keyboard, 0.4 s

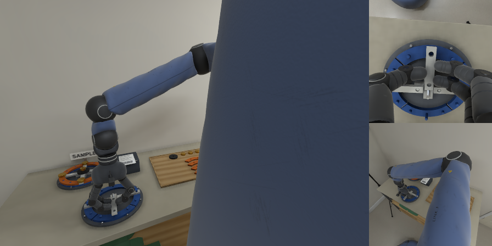R -267 451 514, -1 100 -1, -91 -2 -42, 11, tips 0 -18 159, 15 15 160, -15 15 160. Base. Camera 491, 0 26 97, 100 1 0

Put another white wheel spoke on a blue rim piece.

> f9 x11
